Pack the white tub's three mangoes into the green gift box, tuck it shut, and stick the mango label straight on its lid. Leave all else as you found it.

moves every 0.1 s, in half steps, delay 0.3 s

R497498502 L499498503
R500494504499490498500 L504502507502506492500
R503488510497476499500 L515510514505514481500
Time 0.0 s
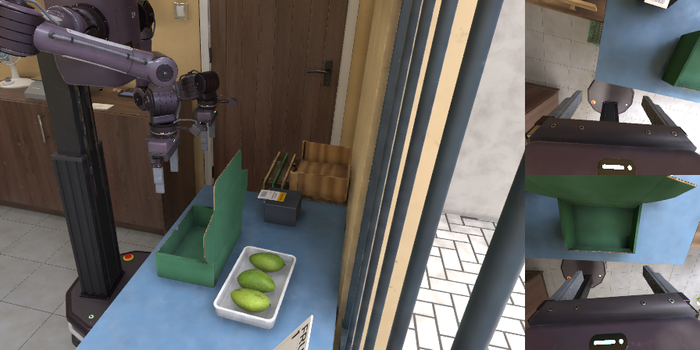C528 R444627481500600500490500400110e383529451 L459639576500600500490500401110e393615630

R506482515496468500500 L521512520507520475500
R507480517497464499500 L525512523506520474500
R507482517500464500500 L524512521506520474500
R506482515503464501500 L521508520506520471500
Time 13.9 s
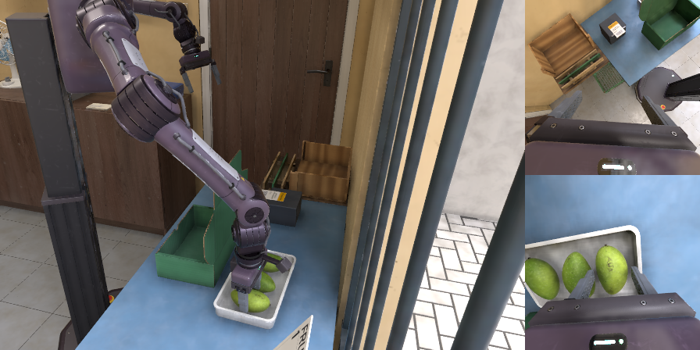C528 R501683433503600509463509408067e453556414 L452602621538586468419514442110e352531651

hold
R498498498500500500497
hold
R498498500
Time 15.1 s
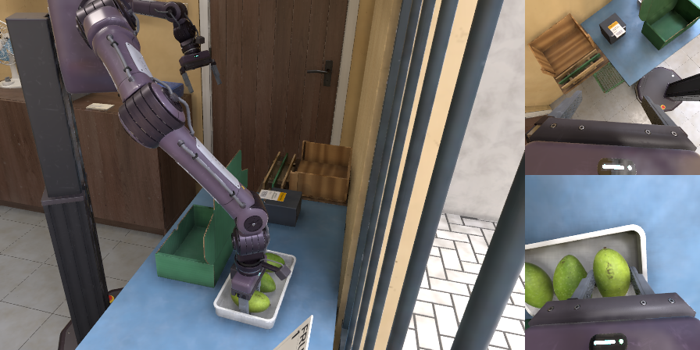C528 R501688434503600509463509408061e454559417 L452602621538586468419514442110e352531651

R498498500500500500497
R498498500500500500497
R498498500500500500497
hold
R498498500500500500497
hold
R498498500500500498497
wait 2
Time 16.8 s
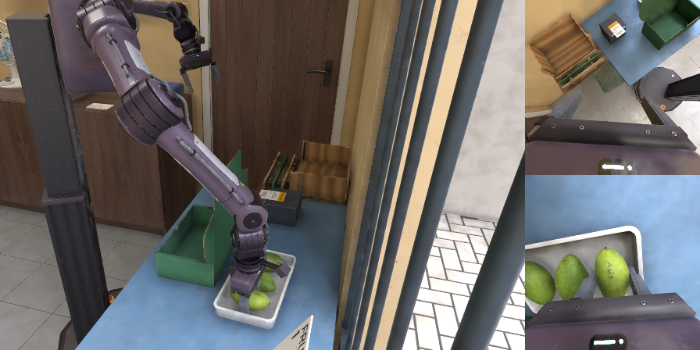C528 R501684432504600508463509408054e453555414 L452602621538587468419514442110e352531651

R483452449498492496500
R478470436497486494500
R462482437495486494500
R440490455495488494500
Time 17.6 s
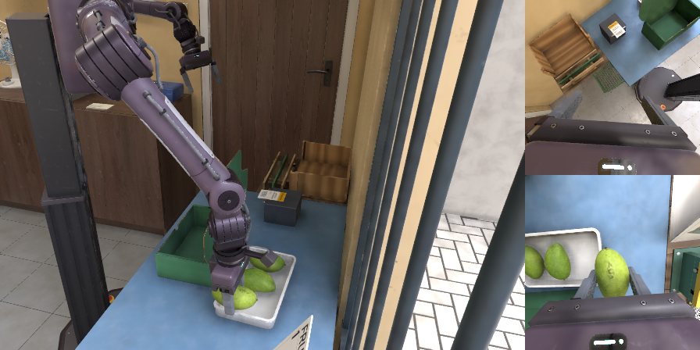C528 R490666413507600505473507404054e444533405 L452602620538587468419514442110e352531651

R419498519500496498500
R420498521498496498500
R420498523498496498500
R420498531500496498500
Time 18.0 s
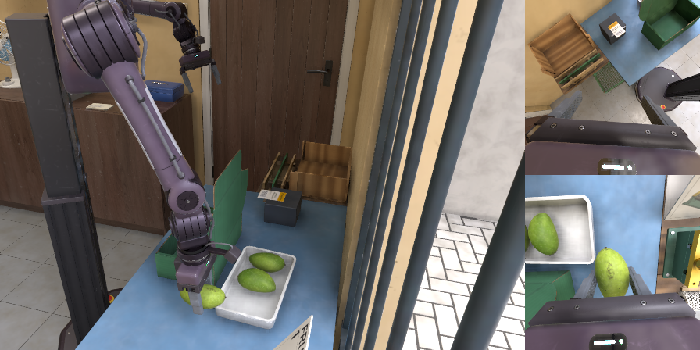C528 R475665413509599505478507403054e442525404 L452602621538586468419514442110e352531651

R428496547500494496500
R442496565498492496500
R461498558498494498500
R482498528
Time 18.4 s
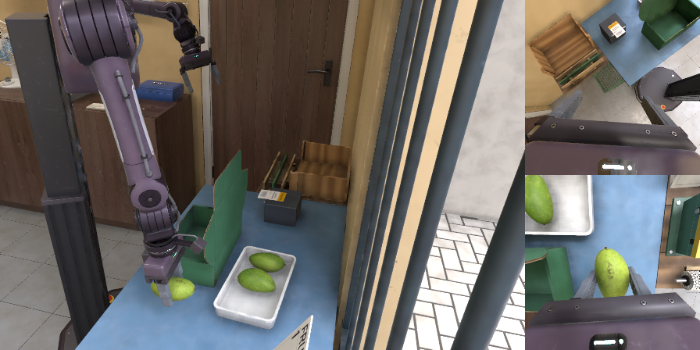C528 R458665418510599504481506402054e441522404 L452602621538586468419514442110e352531651

R495498507500498500500
hold
hold
R510498543500498498500
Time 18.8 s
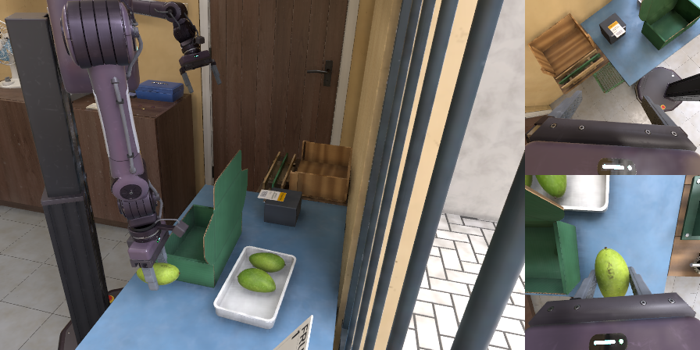C528 R447665430512599503486505401054e441523404 L452602621538586468419514442110e352531651

R520496591500494496500
R526496608498492496500
R526496606498492496500
R526496606498492496500
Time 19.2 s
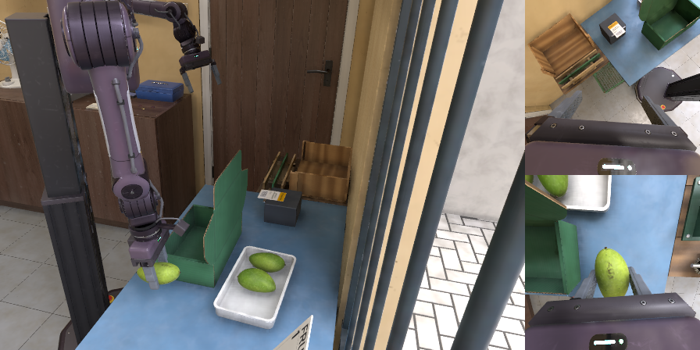C528 R447665430512599503487504401054e441525404 L452602621538587468419514442110e352531651

R525496604498492496500
R525496602500492496500
R523496604500494496500e529578532
R523496604498494496500
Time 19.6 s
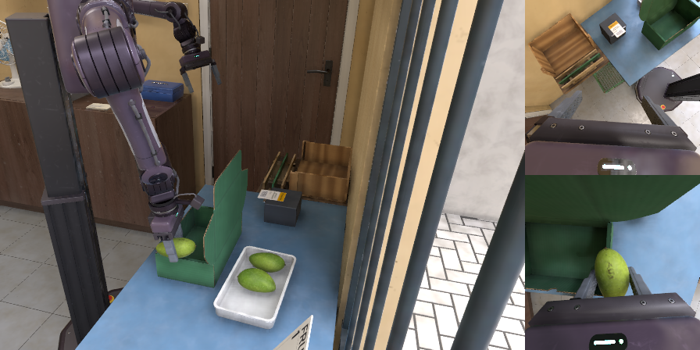C528 R454665457515599502494503400054e444536405 L452602621538586467419514442110e352531651

R527496604498492496500
R525496604498492496500
R525500598498492496500
R521524576
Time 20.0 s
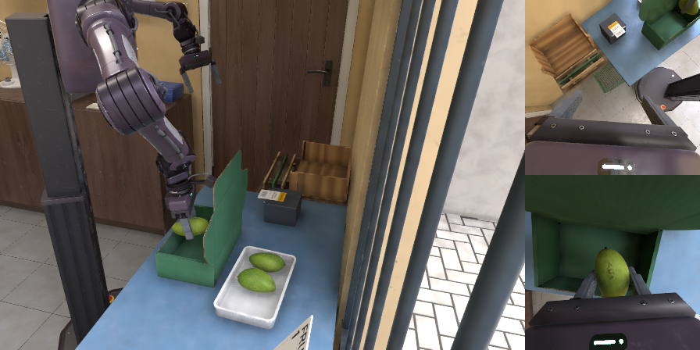C528 R459664480518598502499502400054e449553411 L452602621538586468419514442110e352531651

R519548551500496498500e519548553
R514564523e513528537
R510568503e506518524
R505560493
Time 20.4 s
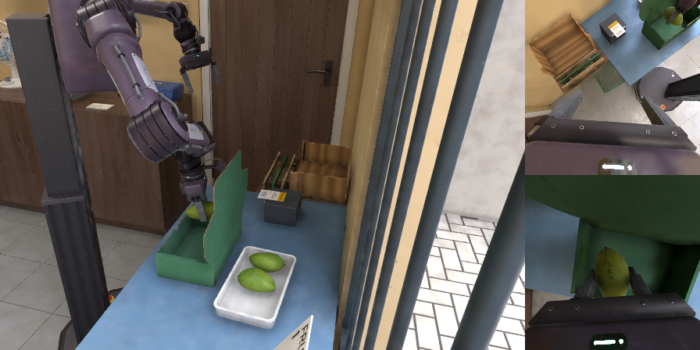C528 R465666501520598501504500400054e455571425 L452602621538586467419514442110e352531651

R505548493
R504538496
R502530496
R500516498
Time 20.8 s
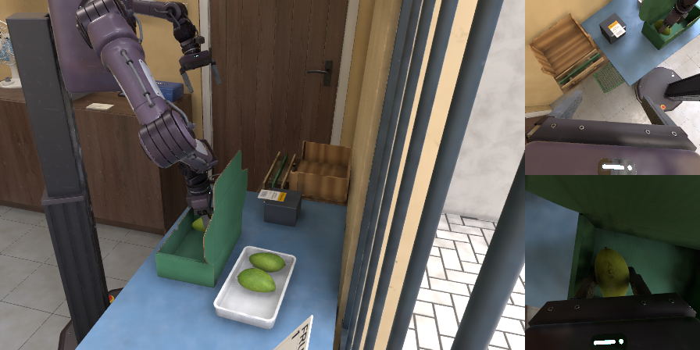C528 R468681505521598501506500400054e457576432 L452602621538586467419514442110e352531651

R500504498
hold
hold
R498500498500500500508
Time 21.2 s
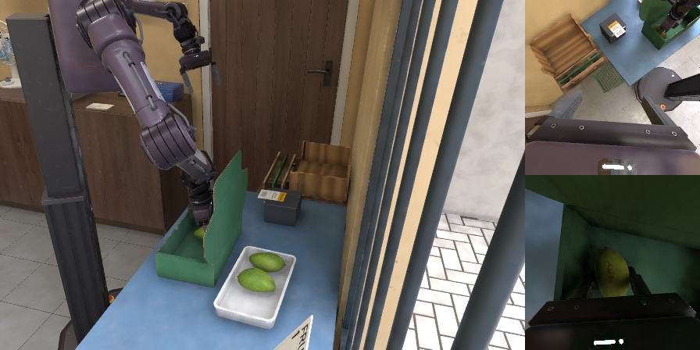C528 R469688504521598501506500400054e457578434 L452602621538586467419514442110e352531651

hold
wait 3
R500500498
hold
hold
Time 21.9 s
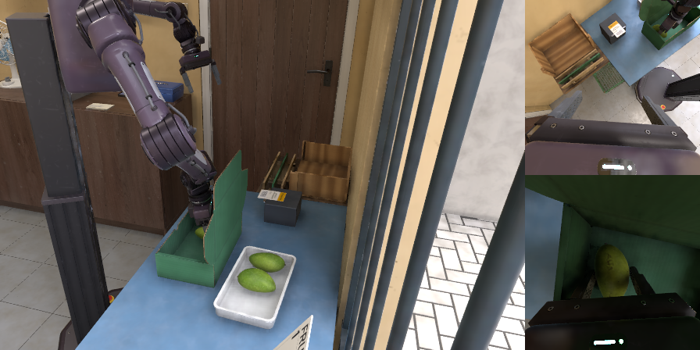C528 R469688504521598501506500400063e457579434 L452602621538586467419514442110e352531651

hold
R492454499
R486410499500500500504e501472472
R481398494e499470468
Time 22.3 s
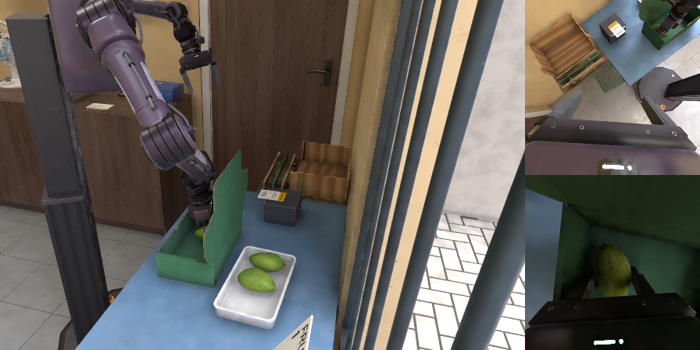C528 R469688504521598501506500400063e457579434 L452602621538586467419514442110e352531651

R480408480500502500500e493468464
R475442446500504502500e485452449
R472474414502506504500e478428436
R469492398503506506500
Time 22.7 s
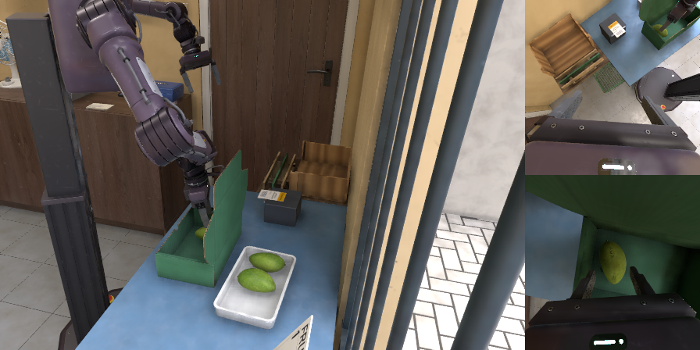C528 R466670503521598502506501400062e456574428 L452602621538586467419514442110e352531651

R470496394502506504500
R471498396502506504500
R473498398502504504500
R473496400502504504500
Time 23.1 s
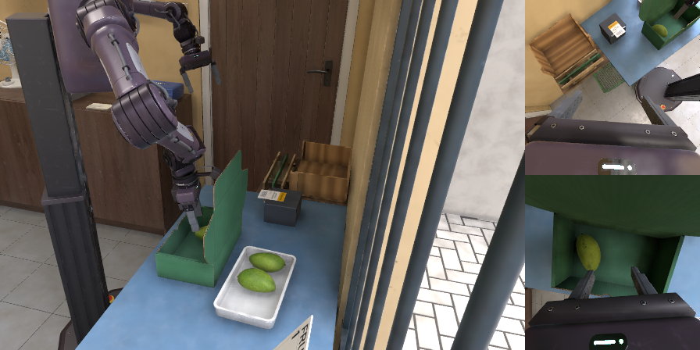C528 R460664485518598502501502400067e452559415 L452602621538586467419514442110e352531651

R471496398502506504500
R471498398502506504500
R471498398502506504500
R473496398503506506500
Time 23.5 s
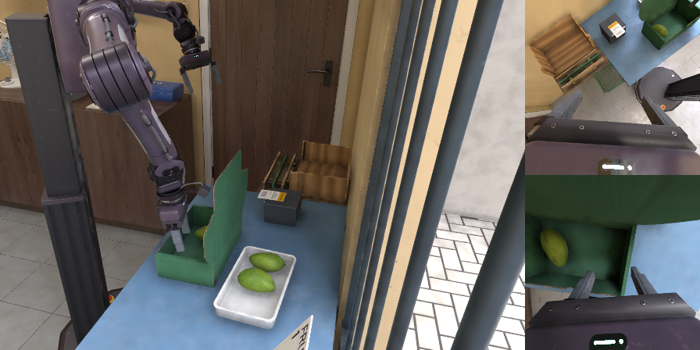C528 R454663462515599503497503400067e445540406 L452602621538586467419514442110e352531651

R477498398503506506500
R491498398502506504500
R511496403502506504500
R541496416503506506500
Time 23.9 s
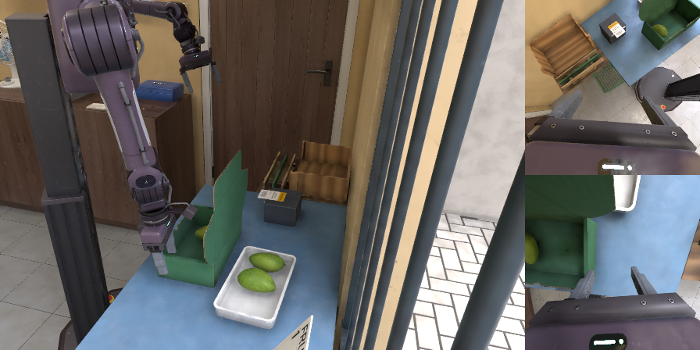C528 R449663440511599504492505400067e442526404 L452602621538586467419514442110e352531651

R568498434502506504500
R588500452500506504500
R595500467500504504500
R598498477502504504500
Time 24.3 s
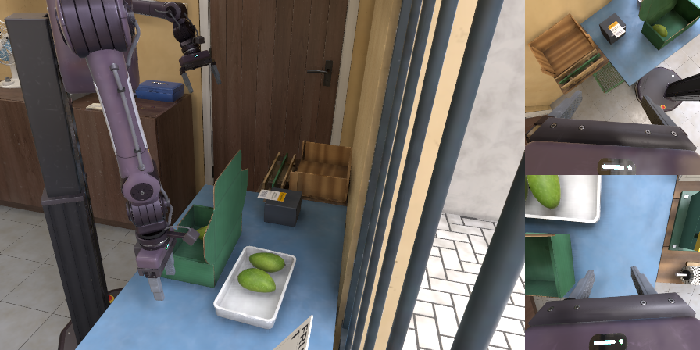C528 R454662420508599506488507401067e440519405 L452602621538586468419514442110e352531651

R597498485502504504500
R597498505500506504500
R593500528500506504500
R575502558502506504500
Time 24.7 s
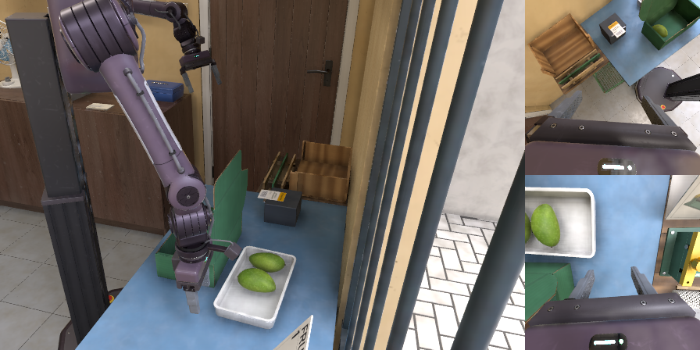C528 R476663413505600507484508402067e441523404 L452602621538587468419514442110e352531651

R557502579503508506500
R542502593503508506500
R531502600502506504500
R525502600502506504500e534544525
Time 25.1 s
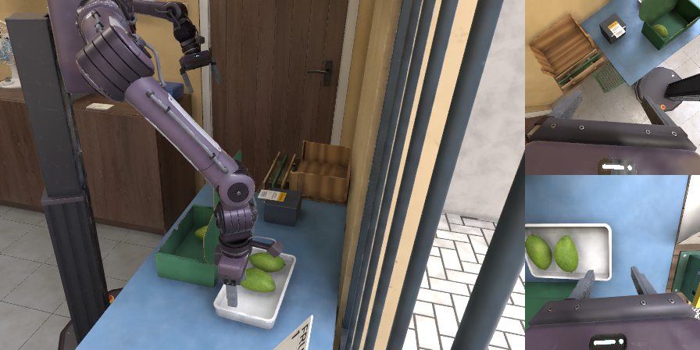C528 R495663421502600509479509403067e445534406 L452602620538587468419514442110e352531651

R522506592503506506500
R518520563
R507534532500502502500
R501526510500502500500
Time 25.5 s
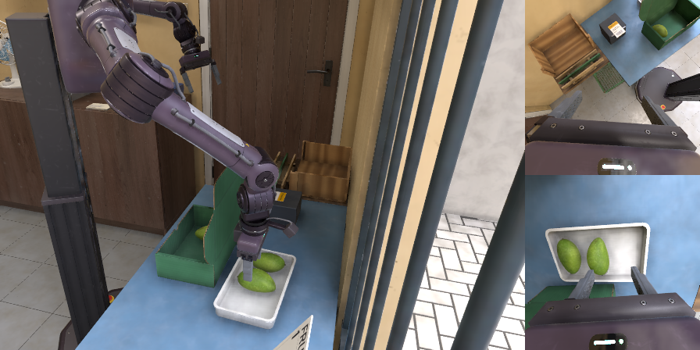C528 R502664443499599511473510404067e451545410 L452602621538586468419514442110e352531651

R496514500
R496504500
hold
hold
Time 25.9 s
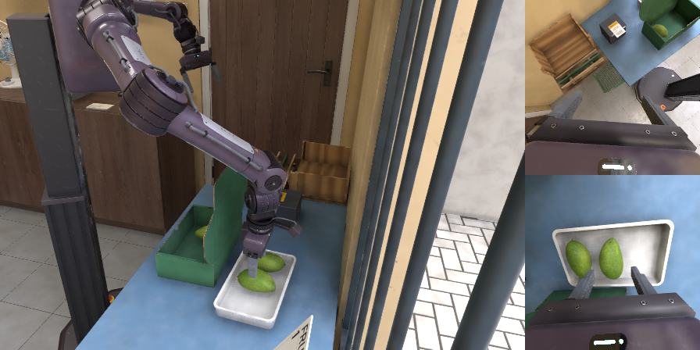C528 R504670449497599511471510405067e456552415 L452602621538586468419514442110e352531651

hold
hold
R500534504508492497500
R501564508514486497500
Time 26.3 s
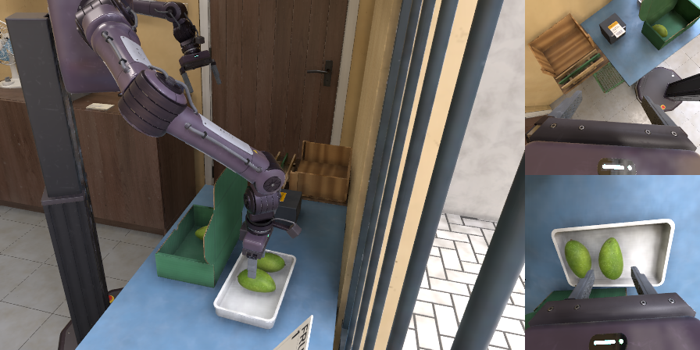C528 R504670450497599511471510405067e456553415 L452602621538586468419514442110e352531651

R499564508510490497500
R501548508504496498500
R499540508
R499532506
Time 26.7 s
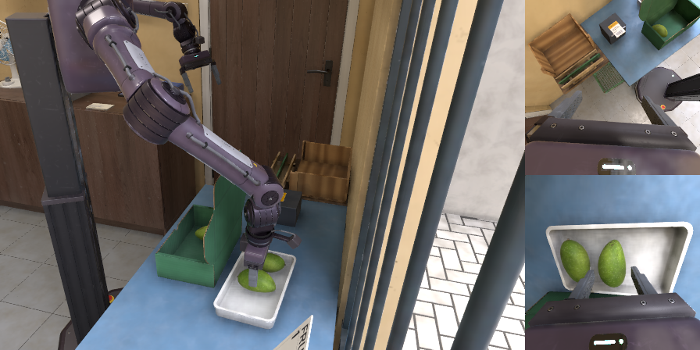C528 R505679451498599517478516404067e457557417 L452602621538586468419514442110e352531651

R498518502
hold
hold
R498498500500500500497
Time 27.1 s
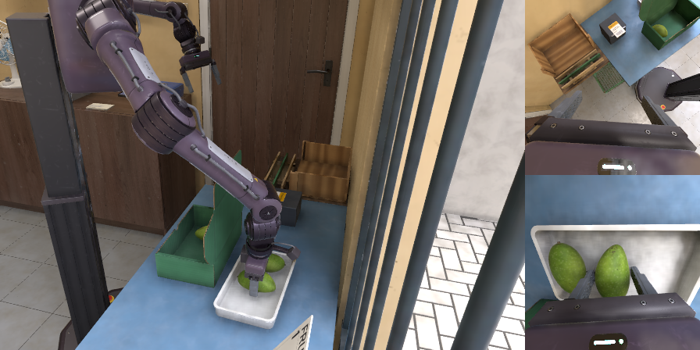C528 R505687452498598518479517404067e458564422 L452602621538586468419514442110e352531651

hold
hold
hold
R498498500500500500497
hold
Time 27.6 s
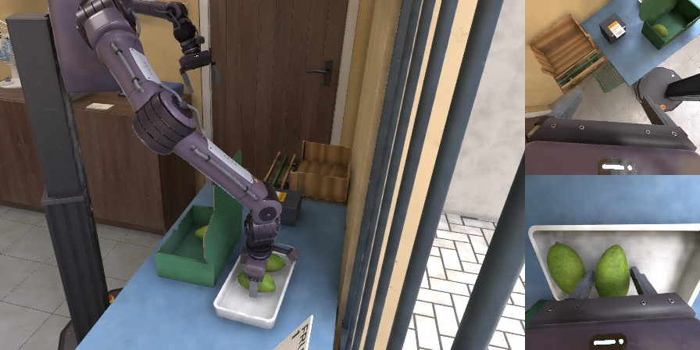C528 R505688452498598518479517404067e458564422 L452602621538586468419514442110e352531651

R498498500502500498497
hold
R498498498500500500497
hold
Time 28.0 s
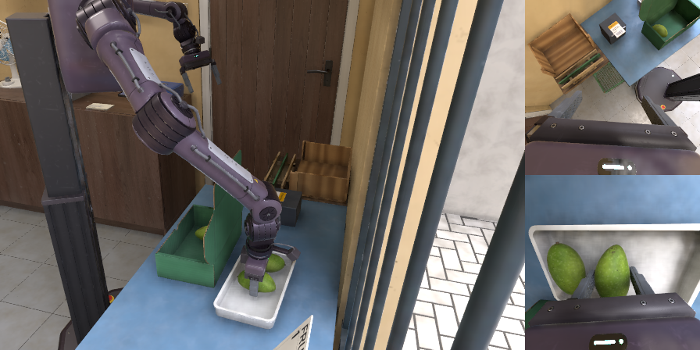C528 R505688452498598518479517404059e458564422 L452602621538586468419514442110e352531651

R500498500500500500497
hold
R498500500500500500497
hold
R498498500500500500497
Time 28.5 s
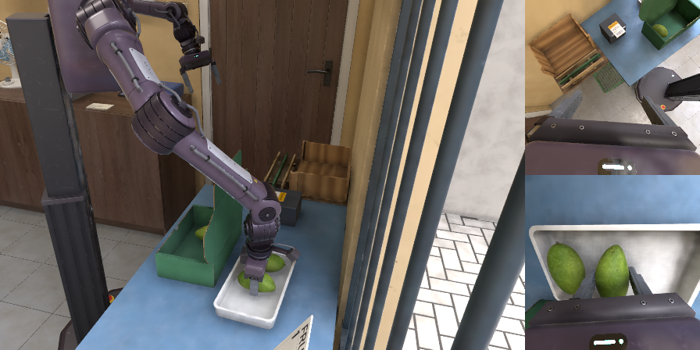C528 R505688452498598518479518404056e458564422 L452602621538586468419514442110e352531651

R498494498
R495472486500500500497
R494446474
R491432469
R489434469500500500497
R489440463
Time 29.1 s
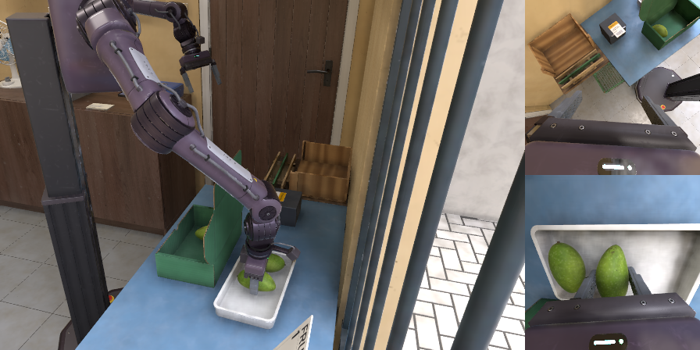C528 R505685451498598518479518404054e457562421 L452602621538587467419514442110e352531651

R484448453500498498500
R480464437498496496500
R477480426498496496500
R473490422496496496497
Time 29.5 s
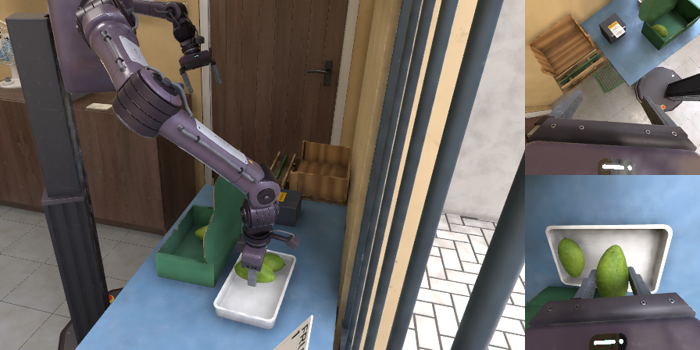C528 R503671444498598518478517404054e453551413 L452602621538586468419514442110e352531651

R471492420495494494500
R461494427495494494500
R450494434495494494500
R436494454495496494500
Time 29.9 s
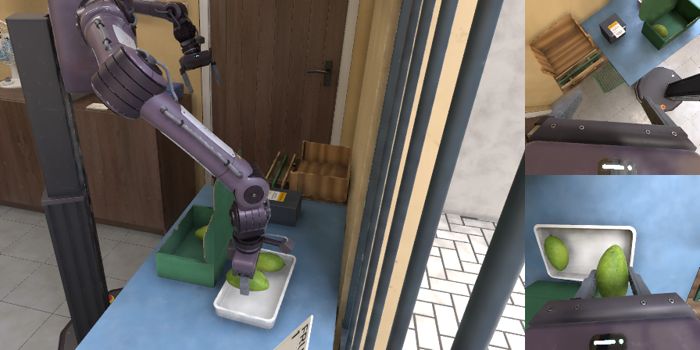C528 R499666430500599516481516403054e448541408 L452602621538586467419514442110e352531651

R425496471495496494500
R419496491498496496500
R416496505498498498500
R417498513498498498500
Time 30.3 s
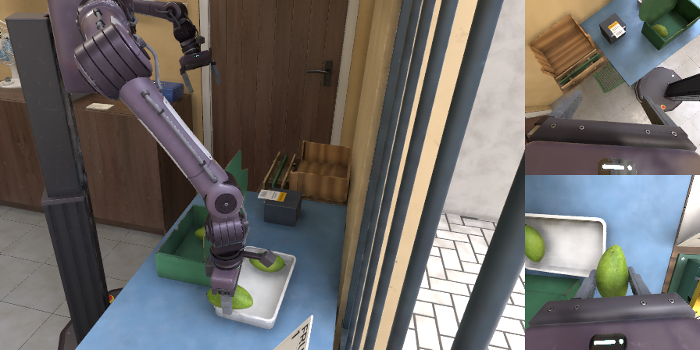C528 R488666414504599513487513402053e444532405 L452602620538587468419514442110e352531651

R417498519498498496500
R418498525498496496500
R418498529
R426498547498496496500
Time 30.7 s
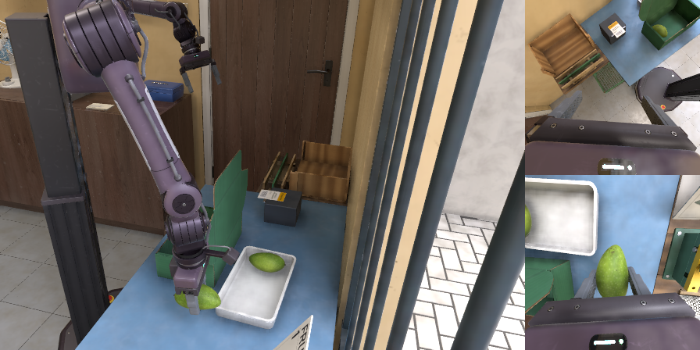C528 R472665414506599511489512401053e442524405 L452602621538586468419514442110e352531651

R439496556498496496500
R465496539498498498497
hold
hold
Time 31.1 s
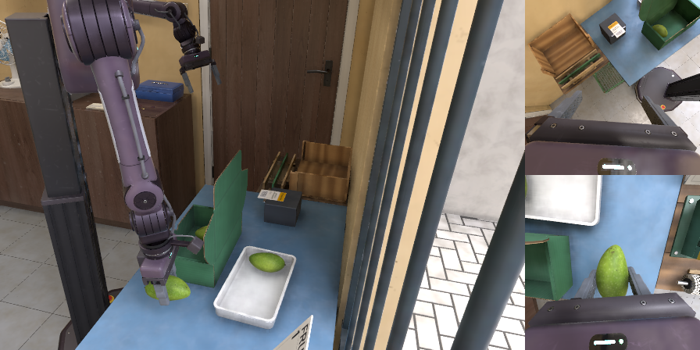C528 R453665421509599509492510401053e442522405 L452602621538586468419514442110e352531651

hold
hold
hold
R496498500
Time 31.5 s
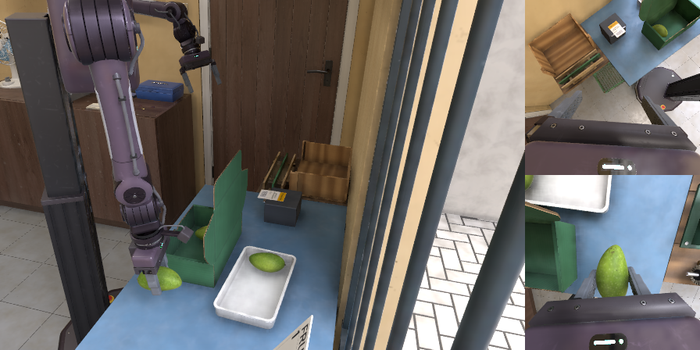C528 R448665426509599508493509401053e442522405 L452602621538586467419514442110e352531651

hold
hold
hold
hold
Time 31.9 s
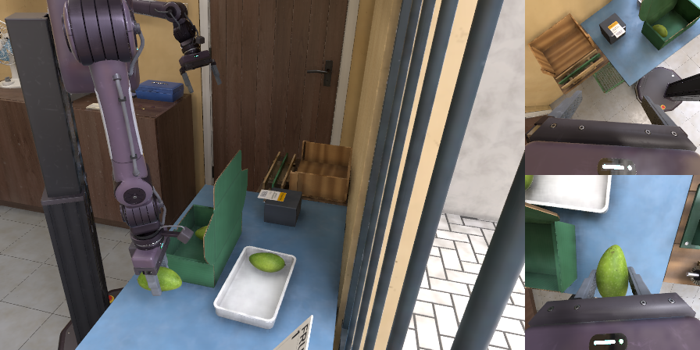C528 R448665426509599508493509401053e442522405 L452602621538586468419514442110e352531651

hold
R498498502
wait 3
R508498543500496496500
R518496587497494494500
R519494605495494494500
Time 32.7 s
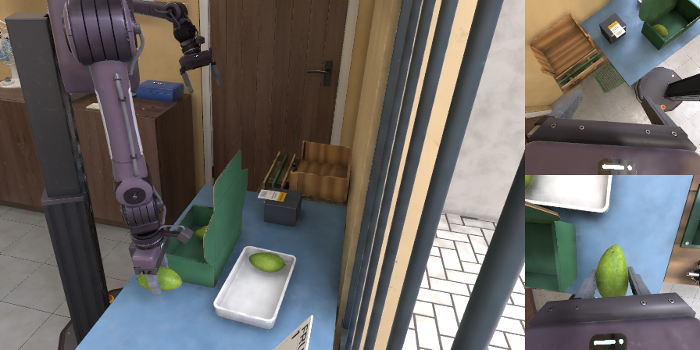C528 R448665426509599508493509401053e442522405 L452602621538586468419514442110e352531651

R519494605495494494500
R519494603495494494500
R519494601495496494500
R519496601495496494500
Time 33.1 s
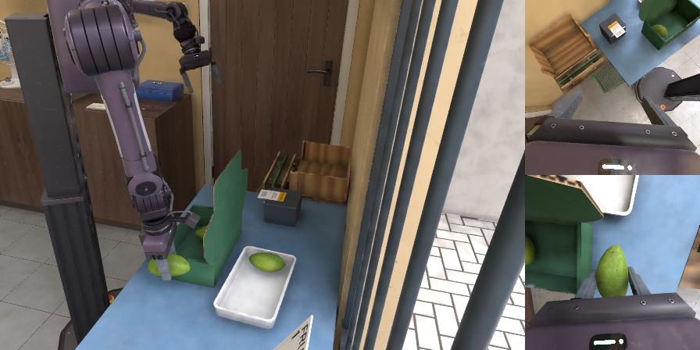C528 R452665441512599507497507400053e442527404 L452602621538587468419514442110e352531651

R519496601495494494500
R521496601497494494500e527578530
R519500597497494494500
R519522575497496494500
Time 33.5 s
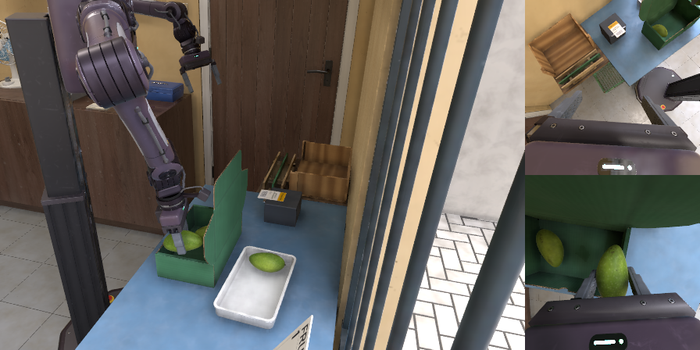C528 R456664464516599504501503400053e444540406 L452602621538586468419514442110e352531651

R514548549498498496500
R512564521
R508566501
R506558495
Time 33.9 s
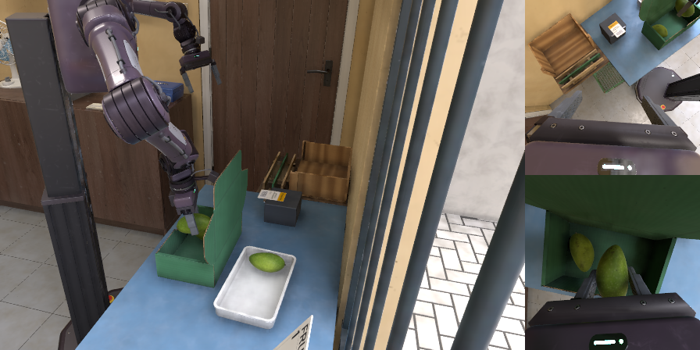C528 R461666485521598502505501400053e450558413 L452602621538586467419514442110e352531651

R506546495
R506538495
R504530498
R500516500
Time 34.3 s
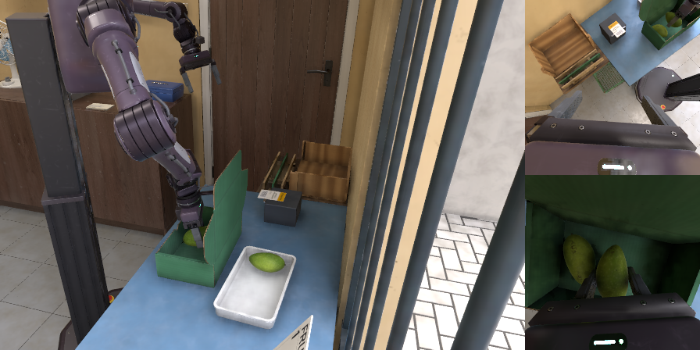C528 R464681487521598501506500400053e450568419 L452602621538586468419514442110e352531651

hold
hold
R498500498500500500510
hold
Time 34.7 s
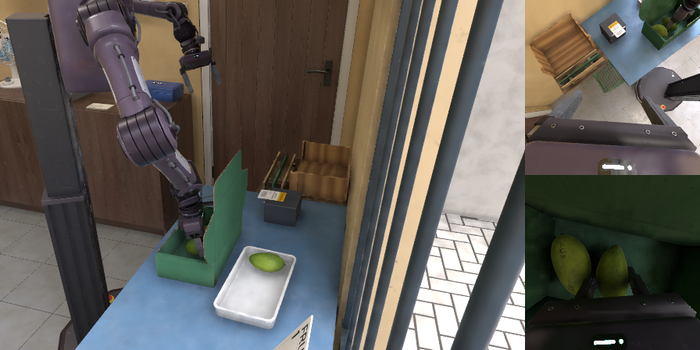C528 R465687487521598501506500400053e450571422 L452602621538586467419514442110e352531651

hold
hold
hold
hold
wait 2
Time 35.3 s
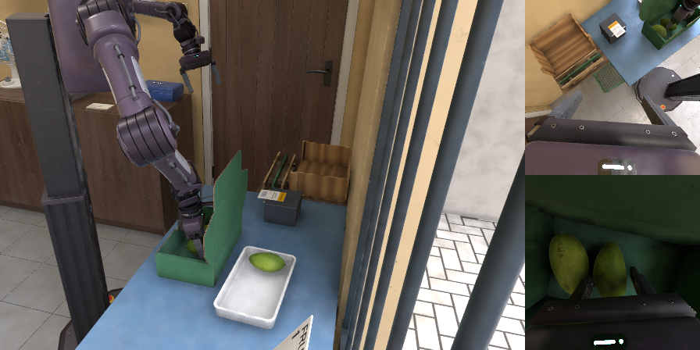C528 R465687487521598501506500400063e450571422 L452602621538586467419514442110e352531651

hold
hold
R502500496
hold
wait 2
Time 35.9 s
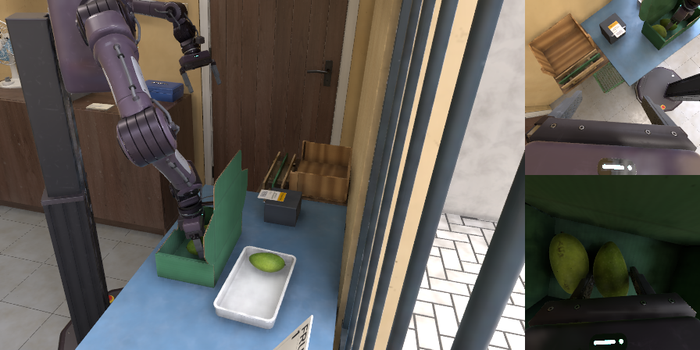C528 R465687487521598501506500400063e450571422 L452602621538586467419514442110e352531651

R492454501e507474485
R484410499500500500504
R479398492
R476410476502502502500
